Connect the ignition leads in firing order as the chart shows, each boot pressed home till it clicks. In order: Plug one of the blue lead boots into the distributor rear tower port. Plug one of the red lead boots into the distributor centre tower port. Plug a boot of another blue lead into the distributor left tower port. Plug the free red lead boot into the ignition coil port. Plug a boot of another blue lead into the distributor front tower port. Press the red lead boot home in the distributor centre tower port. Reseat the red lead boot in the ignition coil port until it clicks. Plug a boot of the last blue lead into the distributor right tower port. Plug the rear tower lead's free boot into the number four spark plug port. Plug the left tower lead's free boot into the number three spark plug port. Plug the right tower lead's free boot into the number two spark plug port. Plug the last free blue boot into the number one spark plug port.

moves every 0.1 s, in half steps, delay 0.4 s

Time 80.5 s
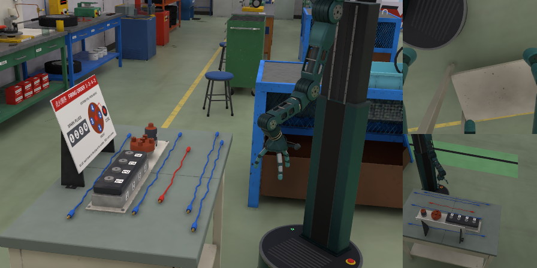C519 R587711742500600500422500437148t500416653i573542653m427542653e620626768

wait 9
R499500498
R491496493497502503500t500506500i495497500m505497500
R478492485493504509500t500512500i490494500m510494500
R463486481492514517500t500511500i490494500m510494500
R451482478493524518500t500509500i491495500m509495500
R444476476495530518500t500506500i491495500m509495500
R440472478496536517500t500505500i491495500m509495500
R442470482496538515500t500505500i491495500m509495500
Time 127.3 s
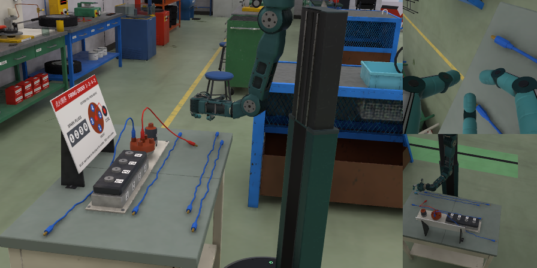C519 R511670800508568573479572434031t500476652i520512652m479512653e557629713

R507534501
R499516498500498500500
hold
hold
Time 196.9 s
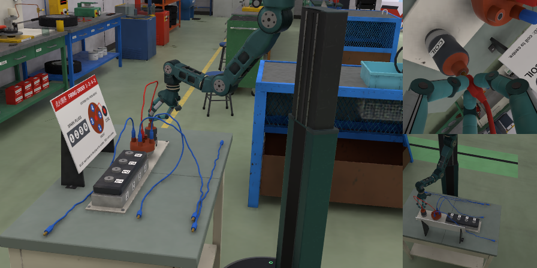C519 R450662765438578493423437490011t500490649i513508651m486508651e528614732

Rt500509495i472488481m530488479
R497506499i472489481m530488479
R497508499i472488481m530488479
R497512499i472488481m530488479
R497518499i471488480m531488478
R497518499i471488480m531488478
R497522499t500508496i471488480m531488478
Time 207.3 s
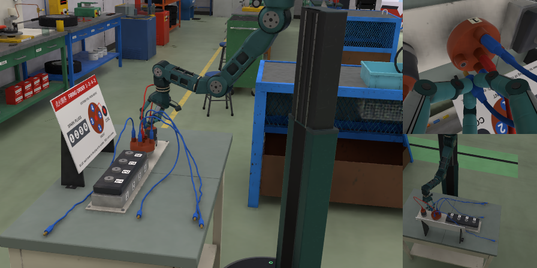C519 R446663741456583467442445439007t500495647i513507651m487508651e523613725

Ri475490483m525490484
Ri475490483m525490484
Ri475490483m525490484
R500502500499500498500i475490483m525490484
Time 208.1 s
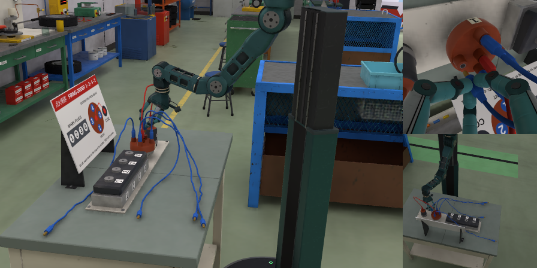C519 R446663741456583467442445439007t500495647i513507651m487508651e522613725

R499514498i475490483m525490484
R500512500499500498500t500503499i475490483m525490484
R502508499i474490483m526490484
R500506500i475490484m526490484
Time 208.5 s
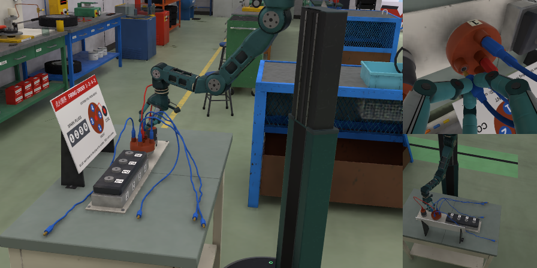C519 R446666741458583464441445442007t500495647i513507651m487508651e521611726

Ri475490483m525491484
Rt500502499i475491484m524491485
Ri476491484m524492485
Rt500501500i476491485m524492486
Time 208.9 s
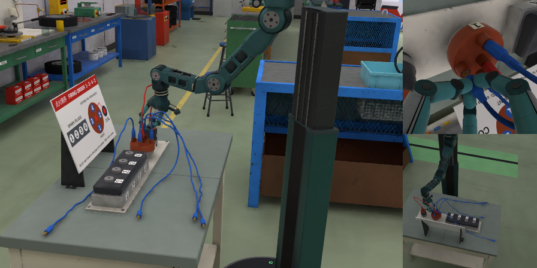C519 R446667741458583464440445442007t500495647i513507651m487507651e520611726

Ri476492485m523492486
R500506500i476492485m523492486
R500508500i476492485m523492486
R499512498i477492486m523493487
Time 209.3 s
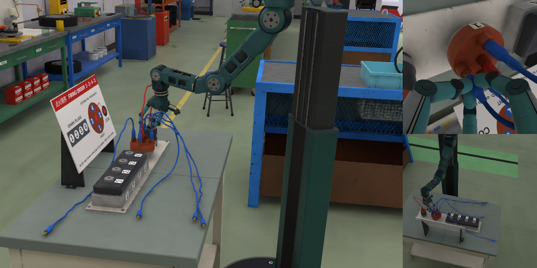C519 R446667741458583464440445442007t500495647i513508651m487507651e520611726

R499516498t500500499i477492486m523493487
R497518499i477492486m523493487
R499522498t500499500i477493486m522493487
R499524498t500502500i474491483m525491484
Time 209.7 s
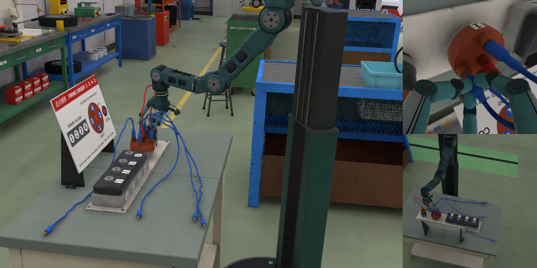C519 R446668741458583464440445442007t500495647i513508651m487508651e520611726

R499526498t500504499i472489481m528490482
R497522499t500505498i470488479m529489481
Rt500509494i475485482m525486483
R499514498t500508495i475486483m524486484
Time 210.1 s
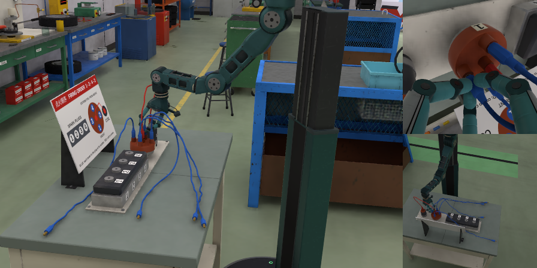C519 R446670741458583464441444442007t500495646i513508651m487507650e520611726

R499504498
R500498500
R500494500
R500492500
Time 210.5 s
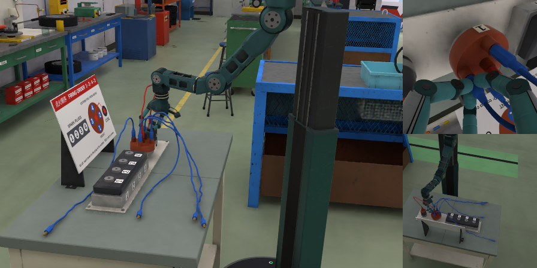C519 R446670741457583464441444442006t500496646i513508651m487507650e520611726

hold
hold
R500498500t500505497i482490489m518490489
R501500502t500502499i495497497m505497497
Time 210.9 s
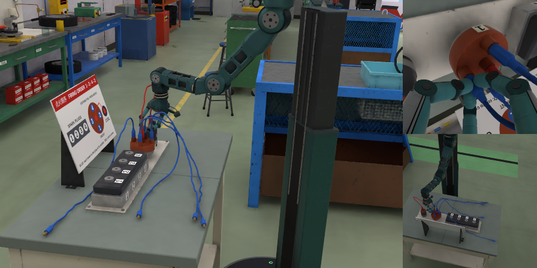C519 R446670741459584464440445442006t500496646i513508651m487507650e520611726

Rt500499500i501500500m499500500
Rt500499500
R500502500t500498500i501501500m499501500
Rt500497500i501501499m498501499
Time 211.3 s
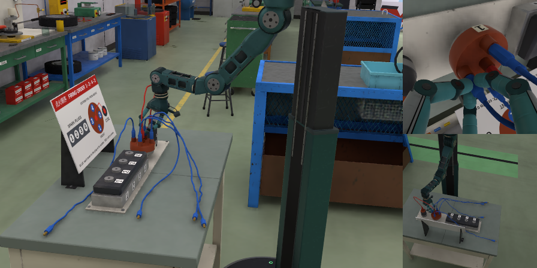C519 R446670741459584464440445442007t500495647i514508651m487508651e520611726

Rt500492502i504502500m496502500
R503500501t500489504i505503500m495503501
R511494510t500489504i505503501m497502502
R522484525t500492503i502501500
R541466543498498505500t500495502i500500501
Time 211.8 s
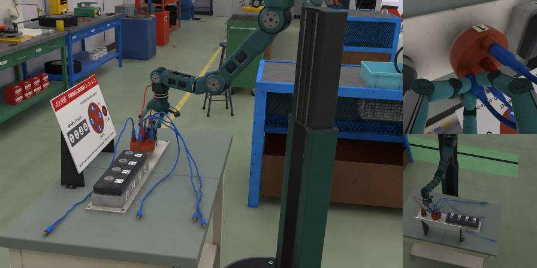C519 R446670741458583464440445442015t500491647i517510651m484509651e520611726

R555448552492496512500t500496501i500500501m499501500
R561424535483488527500t500497501
R558404508476480541500
R549394481476480550500
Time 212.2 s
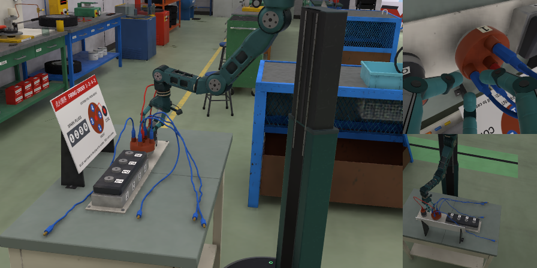C519 R451666747457583463441444442029t500479652i521512652m480511652e524613728

R536390463476484550500
R517392449470496546500
R500394444462508538500
R478398444449522524500
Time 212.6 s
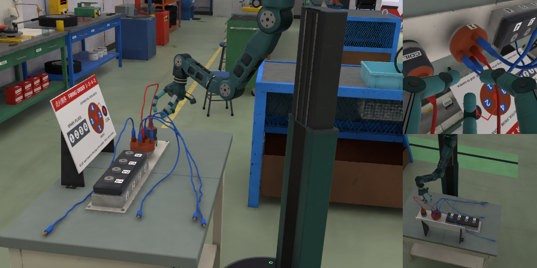C519 R463646749442562447466423446031t500476652i521512653m479512652e538619731

R456404445439530509500
R434418444436530493500
R417432444437528481500
R404446444444524472500
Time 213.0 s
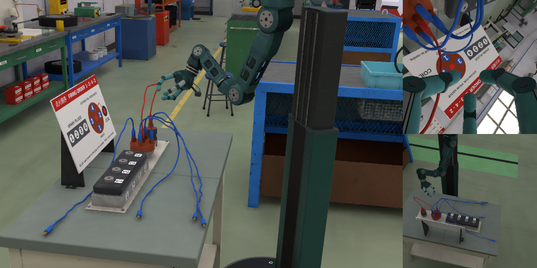C519 R463621738425529440487405470031t500476653i521512653m479512652e545623729

R395458443453520466500
R389466446458518459500
R386472449461520456500
R384476454464526448500
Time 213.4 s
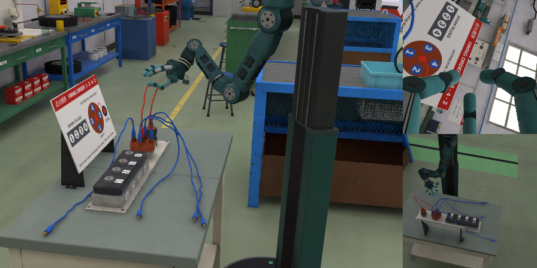C519 R446605726415513449474405518031t500476653i521512653m479512652e535619729

R389478461466528441500
R406480464470528441500
R428486470475528448500
R456496480484520463500
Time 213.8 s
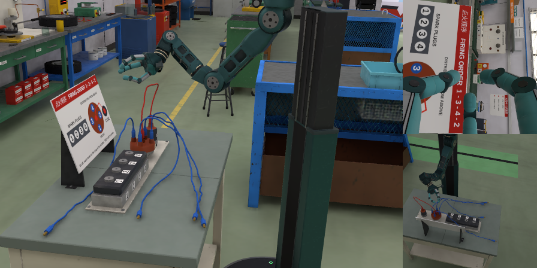C519 R424600716414525455454424546031t500476653i521512653m479512652e520610728

R479504487490512478500
R493506494
R497502499499502498500
hold
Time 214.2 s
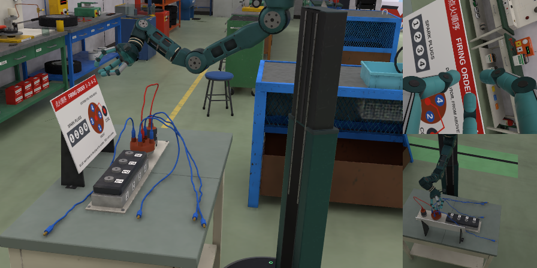C519 R406597709421550464442458570031t500476653i521512653m479512652e500590726

hold
R500500500 B499500501
B494500508
B485500521
R506496498 B474499536
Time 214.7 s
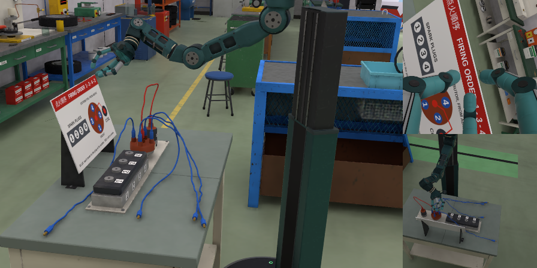C519 R404598709423554466442464573031t500476653i521512653m479512652e497585725

B464498550
R512492497 B456498560
B451497566
R503498501500500500500 B448497571
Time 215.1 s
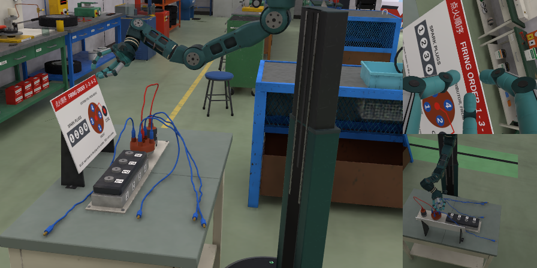C519 R407599702425555463439464571031t500476653i521512653m479512652e502585721

B447497571
B449497568
B454497562
B461498553
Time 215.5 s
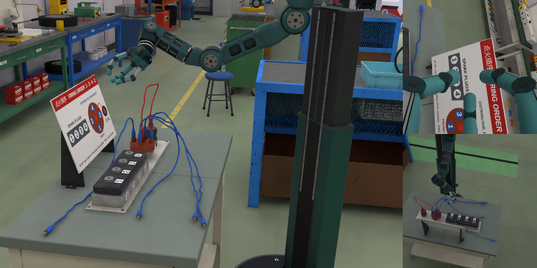C519 R428598678432554451428464560031t500476653i521512653m479512652e516585714

B470498540
R494504501 B480499527
R491506500 B491499511
R489506500 B502500508
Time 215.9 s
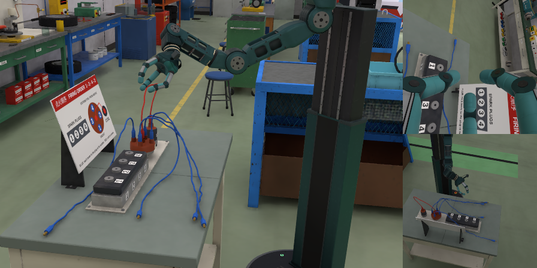C519 R459598653444554438417464544031t500476653i521512653m479512652e538585706

B514500518
R497504493 B525500535
B534501551
B540502564
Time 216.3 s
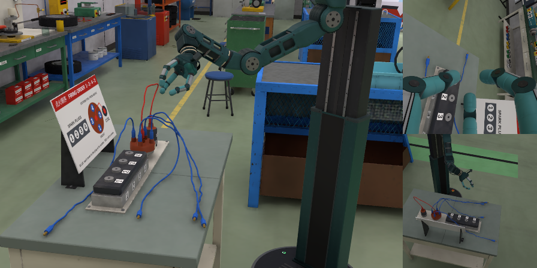C519 R474598646449554433414464536031t500476653i521512653m479512652e547585704

R502504488 B545503570
B547503570
B547503568
B543502563
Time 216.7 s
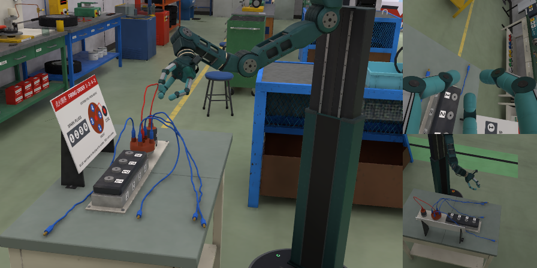C519 R477598619458554427410464526031t500476653i521512653m479512652e543585682

B537502554
R502496506 B528501543
B518501527
R500494511 B508501511
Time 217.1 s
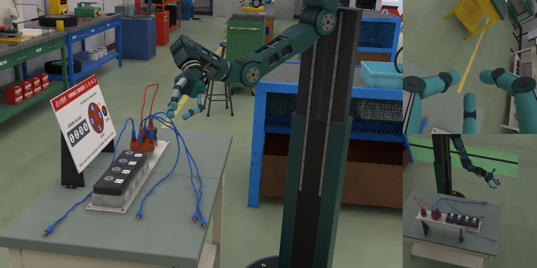C519 R492599572473555421407464507031t500476653i521512653m479512652e543585649

R497494512 B506500501
B511500498
B521500498
R498506490 B530500499
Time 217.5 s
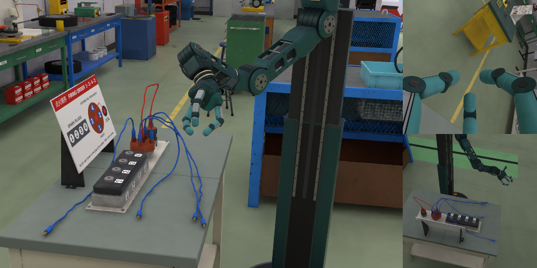C519 R504599549483555418407464496031t500476653i521512653m479512652e545585635

B538500500
B545500500
B552500500
B557500500
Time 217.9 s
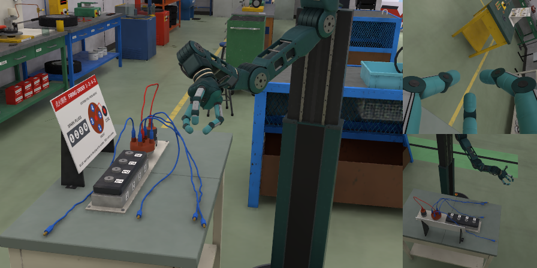C519 R501597546482554418407464497031t500476653i521512653m479512652e541585627

B562500500
B566500499
B568500499
B569500499
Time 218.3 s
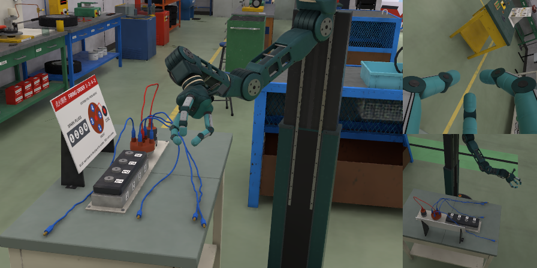C519 R493598525482554418407464496031t500476653i521512653m479512652e533585607

B569500500
B568500500
B566500500
B563500499
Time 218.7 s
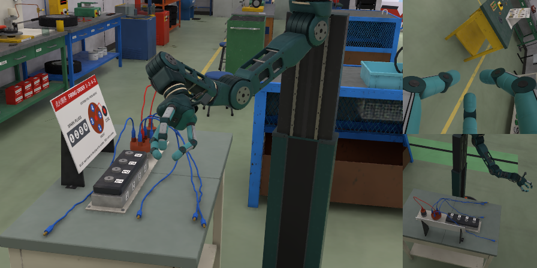C519 R482598498482555418407464496031t500476653i521512653m479512652e522585579

B558500499
B553500499
B546500500
B539500500
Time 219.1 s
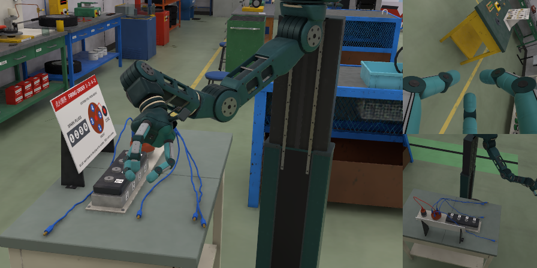C519 R471598471482555418407464497031t500476653i521512653m479512652e512585552

B532500500
B523500500
B514500500
hold
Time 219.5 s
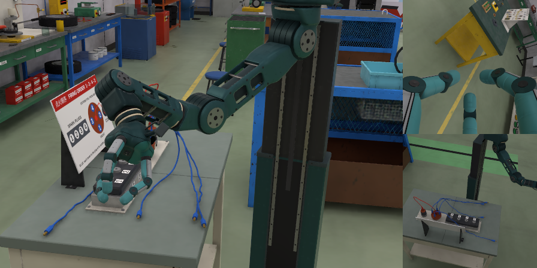C519 R462599449482555418407464497031t500476653i521512653m479512652e504585533

B501500495
B500500486
B500500475
B499500465
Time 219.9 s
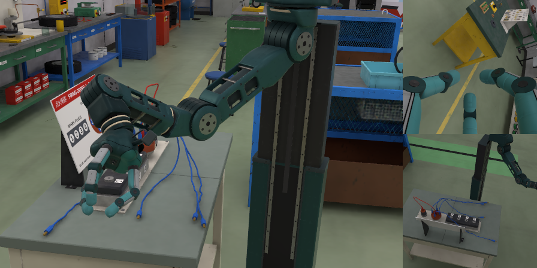C519 R459599441482555418407464497031t500476653i521512653m479512652e501585526

R495502498 B500500456
R496500502 B500500448
B500500441
B500500435
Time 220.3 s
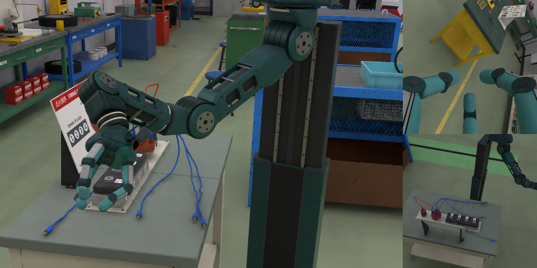C519 R452598448478554419407464502031t500476653i521512653m479512652e497585531

B500500430
R498500501 B500500425
B500500422
B500500421
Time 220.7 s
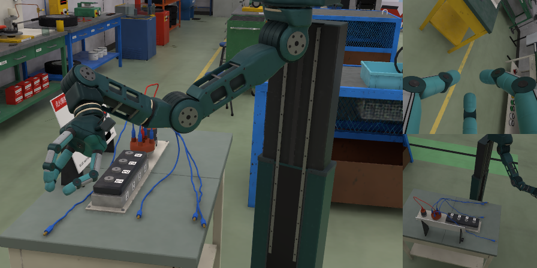C519 R429598469465555424408464517031t500476653i521512653m479512652e488585545

R501500502 B500500420
B500500421
B500500423
B500500427
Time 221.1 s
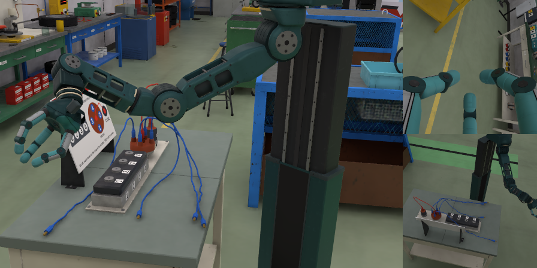C519 R407598499450555433413464535031t500476653i521512653m479512652e481585559

B500500432
R501500497 B500500438
B500500445
B500500452
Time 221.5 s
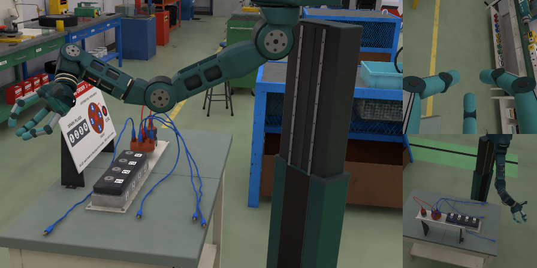C519 R390598541436555446424464555031t500476653i521512653m479512652e475585581

R501500497 B500500461
B500500470
R500500496 B500500480
B500500490
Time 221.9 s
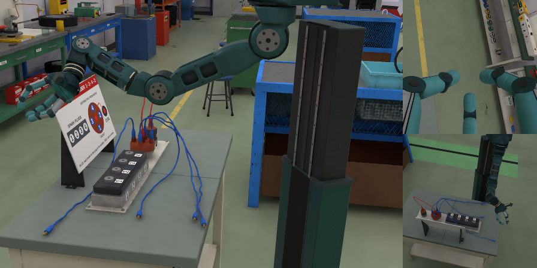C519 R384598576427555460436464568031t500476653i521512653m479512652e475585599

R500500496
hold
R499500498
hold
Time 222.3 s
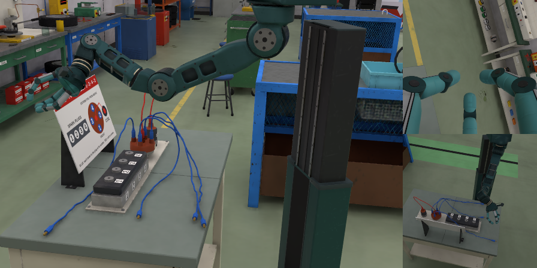C519 R383598594423554467443464574031t500476653i521512653m479512652e477585609

hold
hold
R500502500
R500508500e500508500
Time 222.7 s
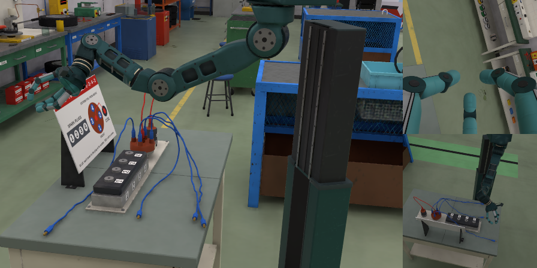C519 R383598594423555467443464574031t500476653i521512653m479512652e476585608

R500518500e500518500
R500526500e500528500
R500532500e500534500
R500540500e500540500
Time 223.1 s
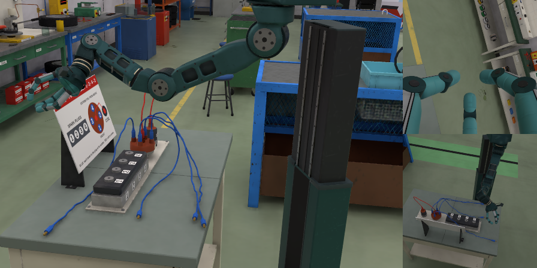C519 R383599594423554467443464574031t500476653i521512653m479512652e477586608

R500548500e502544499
R500552500e502546499
R500548500e502544499
R500542500e500542500
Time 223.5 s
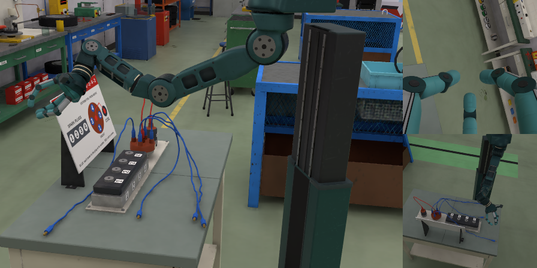C519 R383605594423554467443464574031t500476653i521512653m479512652e477593608

R500540500e500542500
R502540499e500542500
R502538499e500540500
R500540500e500540500
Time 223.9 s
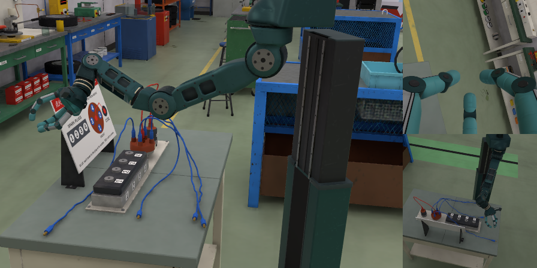C519 R383615594423554467443464574031t500476653i521512653m479512652e477600608

R500542500e500540500
R500536500e500538500
R500538500e500538500
R500540500e500538500
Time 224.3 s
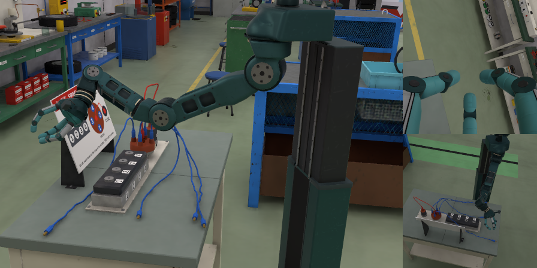C519 R383624594423555467443464574031t500476653i521512653m479512652e477610608

R500536500e500538500
R500536500e500538500
R499538498e500538500
R500538500e500538500
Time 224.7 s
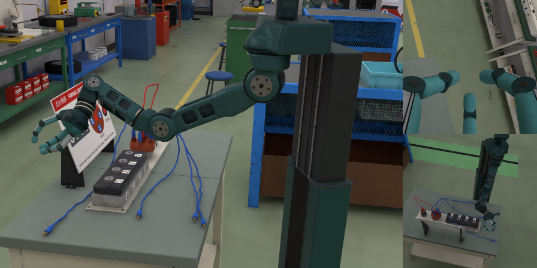C519 R383634594423555467443464574031t500476653i521512653m479512652e477620608

R500538500e500540500
R500540500e500542500
R500542500e500542500
R500542500e500542500
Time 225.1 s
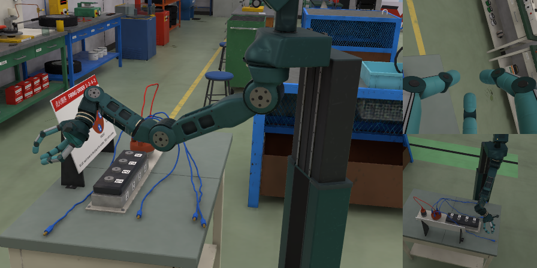C519 R383642594423554467443464574031t500476653i521512653m479512652e477629608

R500542500e500542500
R500540500e500542500
R500542500e500542500
R500542500e500542500
